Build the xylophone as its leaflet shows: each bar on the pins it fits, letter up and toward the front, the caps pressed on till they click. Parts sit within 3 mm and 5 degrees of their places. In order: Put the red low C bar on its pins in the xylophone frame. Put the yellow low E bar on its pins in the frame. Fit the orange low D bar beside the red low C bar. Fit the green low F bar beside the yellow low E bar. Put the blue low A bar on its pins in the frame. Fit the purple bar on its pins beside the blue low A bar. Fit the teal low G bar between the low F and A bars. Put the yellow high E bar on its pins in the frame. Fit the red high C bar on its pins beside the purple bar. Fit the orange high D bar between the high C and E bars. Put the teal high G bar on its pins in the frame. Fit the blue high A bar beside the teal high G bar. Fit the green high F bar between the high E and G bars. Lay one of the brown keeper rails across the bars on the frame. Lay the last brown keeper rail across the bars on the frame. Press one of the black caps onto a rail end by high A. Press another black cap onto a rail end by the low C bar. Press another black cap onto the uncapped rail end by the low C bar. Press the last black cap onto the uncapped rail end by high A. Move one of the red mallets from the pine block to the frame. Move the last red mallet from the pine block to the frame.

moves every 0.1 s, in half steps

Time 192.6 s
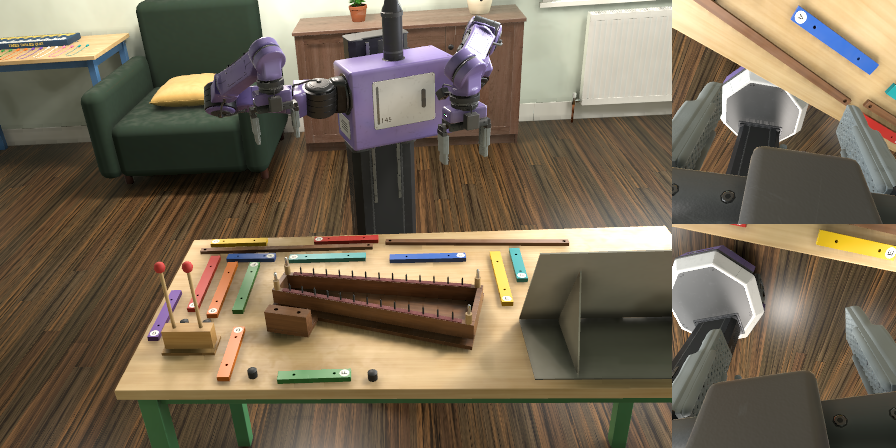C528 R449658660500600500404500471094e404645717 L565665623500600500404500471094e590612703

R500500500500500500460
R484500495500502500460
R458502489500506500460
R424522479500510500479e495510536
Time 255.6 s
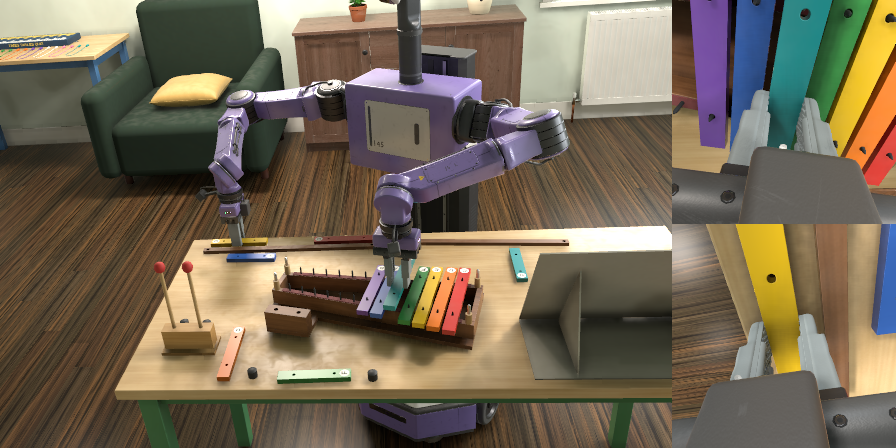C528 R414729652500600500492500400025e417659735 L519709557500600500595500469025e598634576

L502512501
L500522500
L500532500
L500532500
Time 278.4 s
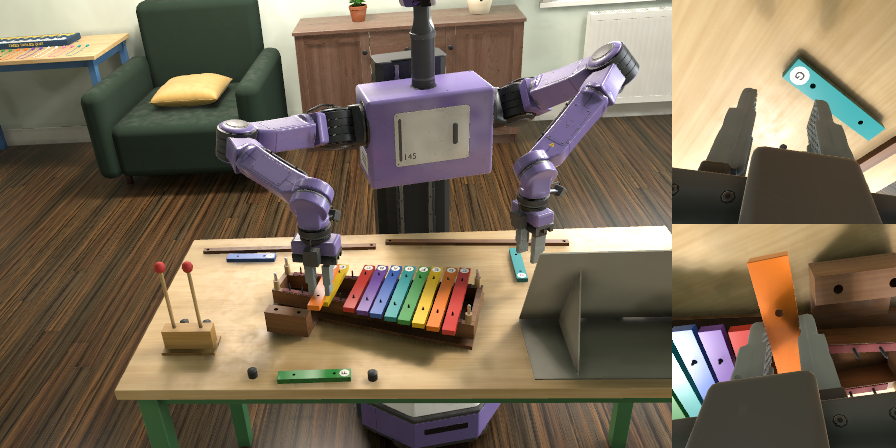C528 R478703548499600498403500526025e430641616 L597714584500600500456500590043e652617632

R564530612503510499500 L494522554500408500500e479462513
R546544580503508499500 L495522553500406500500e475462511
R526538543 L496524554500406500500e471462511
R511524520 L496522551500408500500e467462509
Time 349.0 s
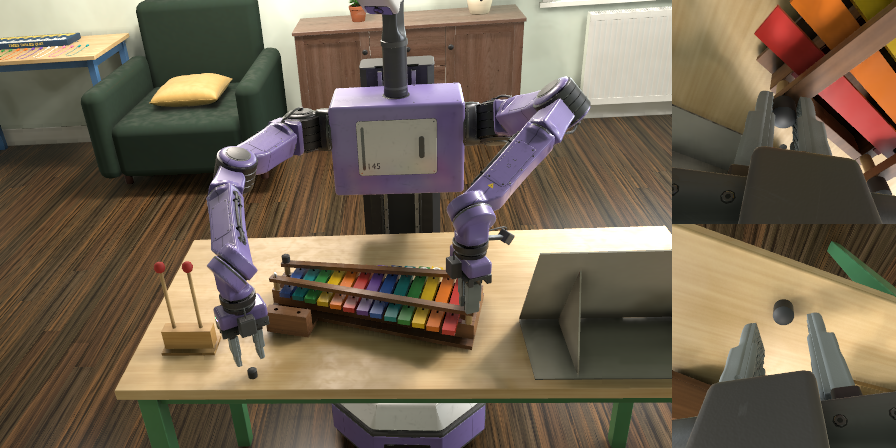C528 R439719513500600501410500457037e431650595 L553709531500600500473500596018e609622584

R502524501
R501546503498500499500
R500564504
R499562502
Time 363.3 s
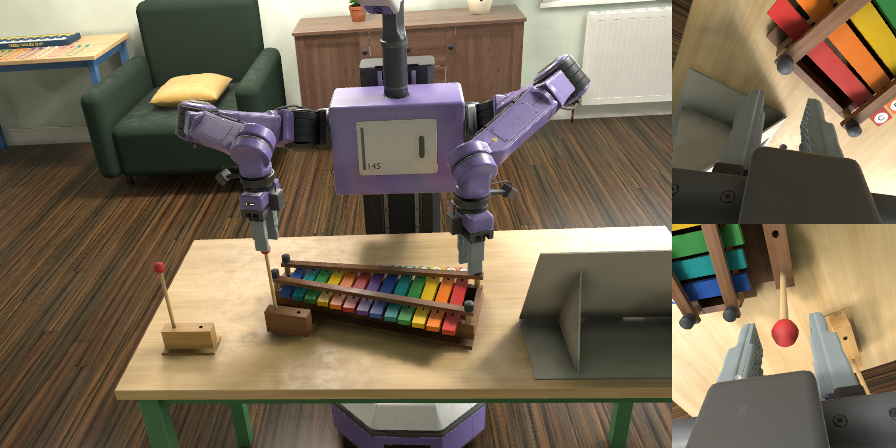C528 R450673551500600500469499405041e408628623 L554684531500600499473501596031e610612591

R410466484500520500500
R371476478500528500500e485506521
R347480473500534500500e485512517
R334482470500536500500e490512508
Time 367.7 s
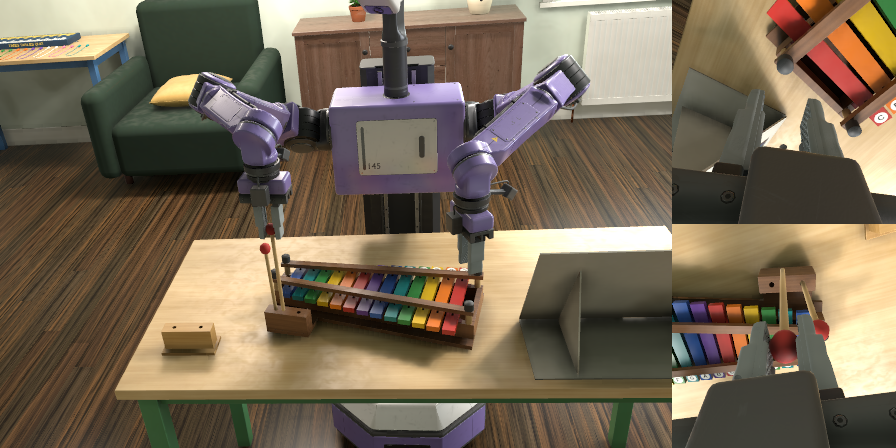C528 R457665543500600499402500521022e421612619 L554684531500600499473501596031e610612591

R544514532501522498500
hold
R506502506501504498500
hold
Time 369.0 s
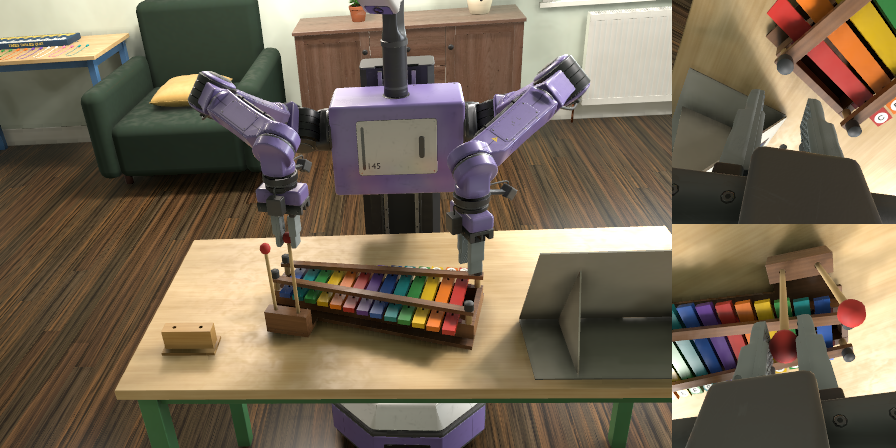C528 R462674547499600500405499531022e420613619 L553684531500600499473501596031e610612591

R499548497e494522487
R499538497
R499526497500500500500
hold
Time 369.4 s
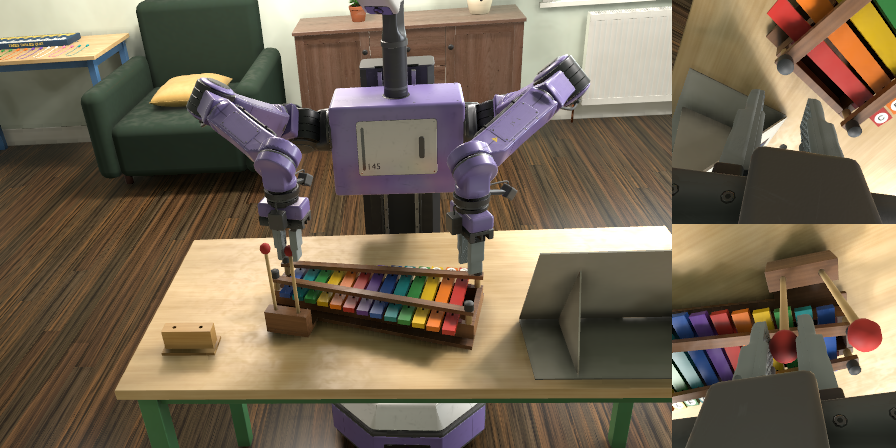C528 R462681546499600500405499531022e419616618 L553684531500600499473501596031e610612591

R500506500
hold
hold
R500502500503500499510
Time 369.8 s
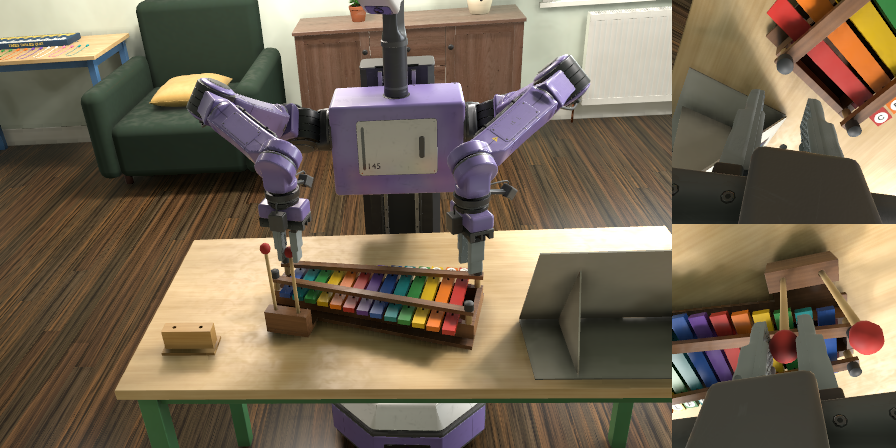C528 R462682546499600500405499531022e419616617 L554684531500600499473501596031e610612591

R500502500503500499504
R500502500500500500511
R500500500500500500500
R500496500
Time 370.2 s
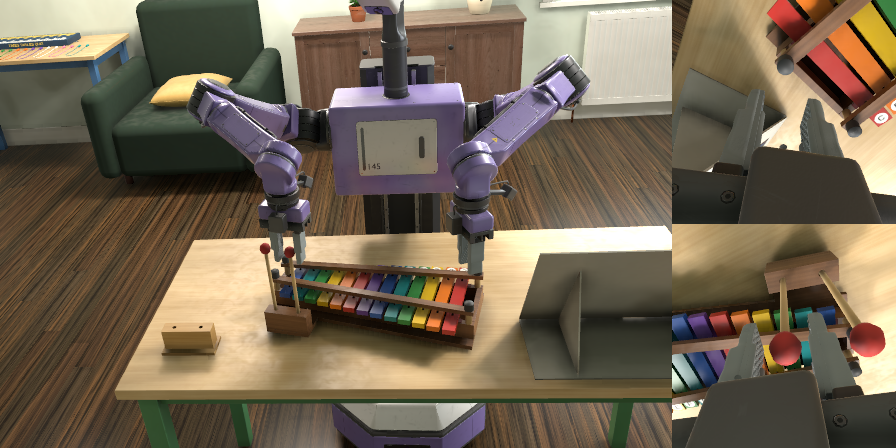C528 R462682546499600500405499531038e420616617 L553684531500600499473501596031e610612591

R500480500
R500462500
R500446500
R500438500e507482509
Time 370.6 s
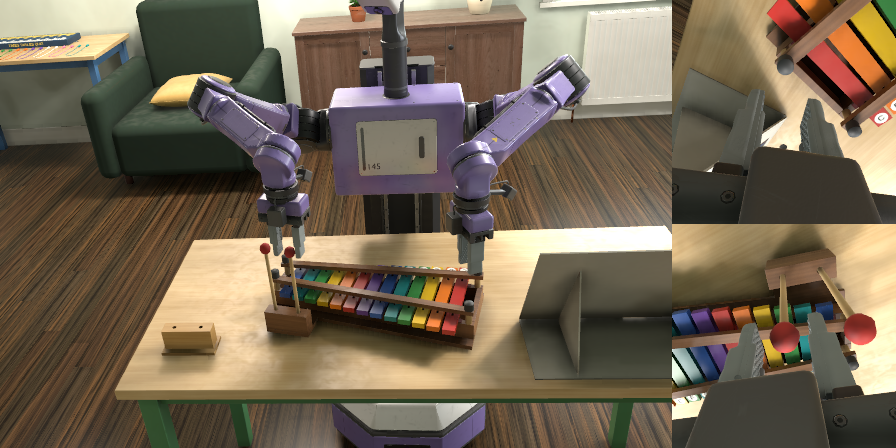C528 R462677546499600500405499531038e420614618 L553684531500600499473501596031e610612591

R499422502500502500500e509476512
R496404507500506500500e512470519
R485388521500524500500e511458537
R472388539500544500500e504454553
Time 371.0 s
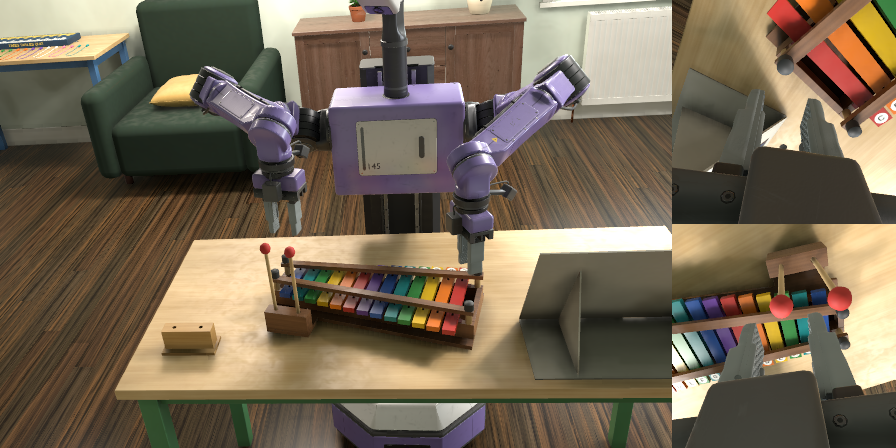C528 R461663547499600500406499535038e422609621 L553684531500600499473501596031e610612591

R464424553501560498500e489464563
R460468556501562498500e478480561
R471500541501544498500
hold
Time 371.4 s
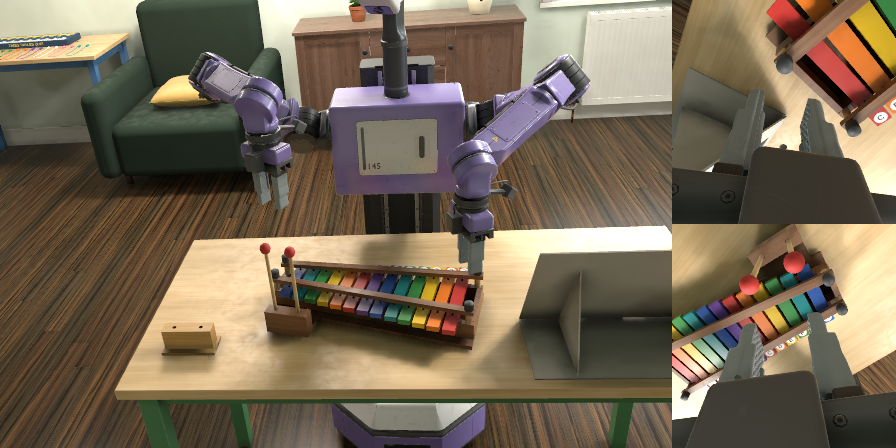C528 R456653556500600500422500563038e419605631 L553684531500600499473501596031e610612591

R496504507502508501500
hold
hold
hold
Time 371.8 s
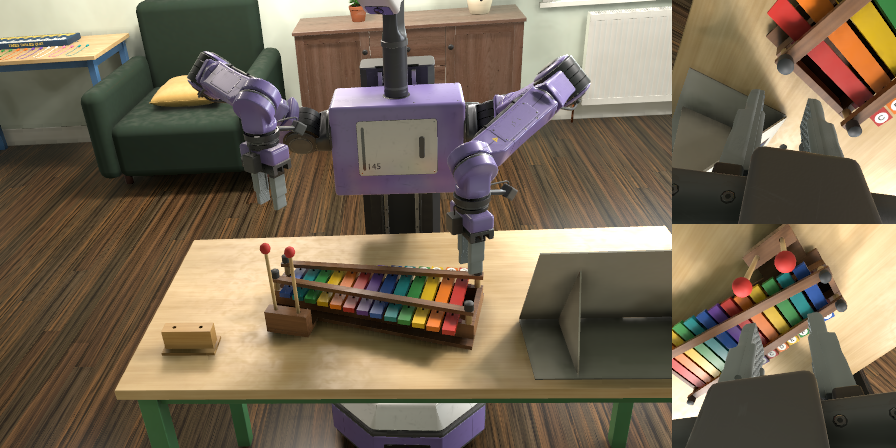C528 R455654556500600501424500565038e419605632 L554684531500600499473501596031e610612591

hold
hold
R500500500
hold
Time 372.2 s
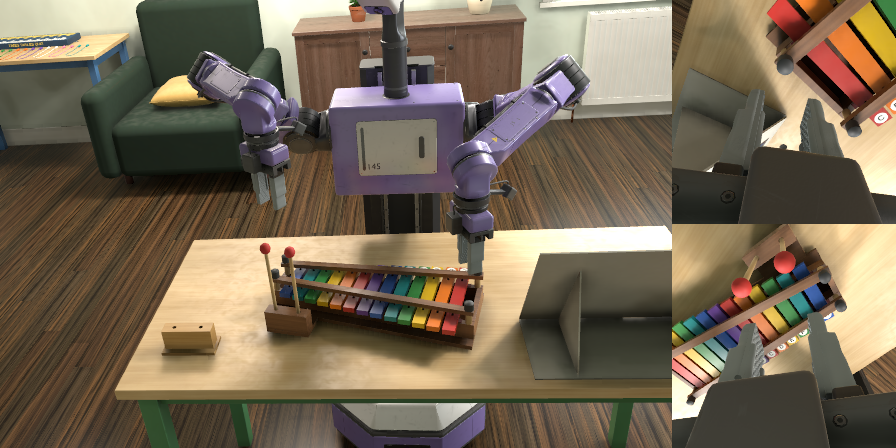C528 R455654556500600501424500565038e419605632 L553684531500600499473501596031e610612591

hold
hold
hold
hold
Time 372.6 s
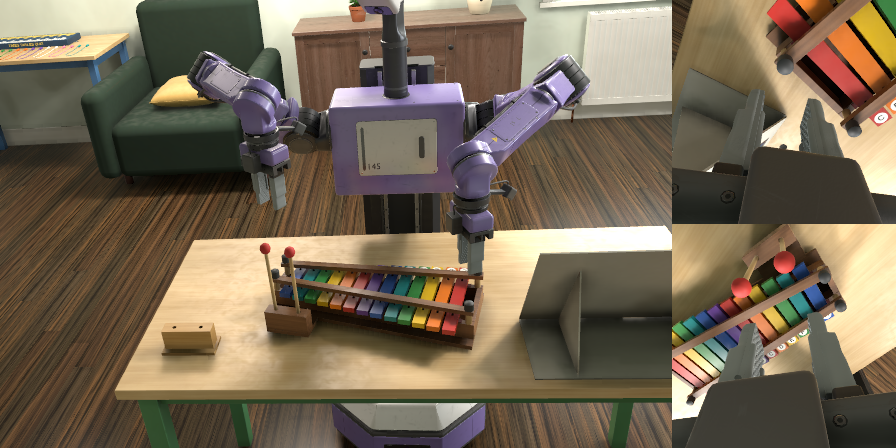C528 R455654556500600501424500565038e419605632 L553684531500600499473501596031e610612591

hold
hold
hold
hold
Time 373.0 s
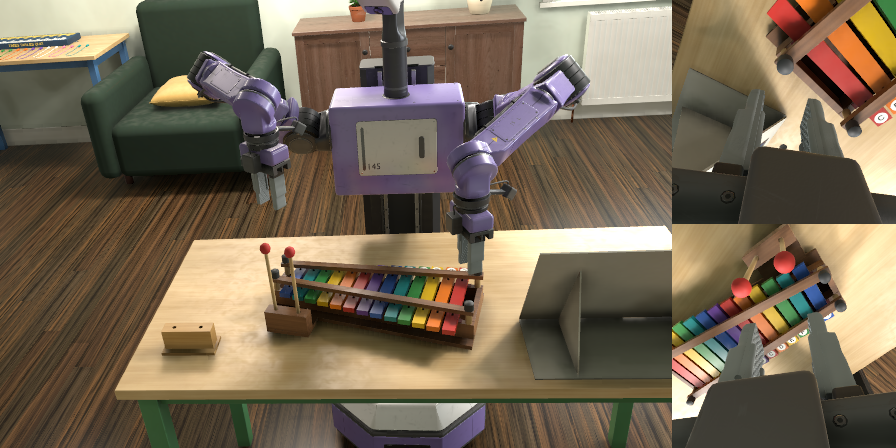C528 R455654556500600501424500565038e419605632 L553684531500600499473501596031e610612591

done
